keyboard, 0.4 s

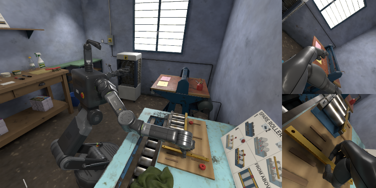R 273 631 553, 21 98 -8, 36 0 93, 4, tips 18 33 106, 18 59 108, 7 44 66, -9 40 59, -21 41 54. L -145 391 1480, 99 -10 -7, -8 -4 -100, 96, tips 15 12 123, 21 -106 124, 4 -106 125, -13 -107 122, -28 -104 102. Base. Camera 651, 1 42 91, 100 -3 0

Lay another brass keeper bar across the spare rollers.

R> a2 r77 w9 e2 x4 thumb 0 1 -1 middle 0 1 -2 ring 0 1 -1 little 0 1 -3 L> a1
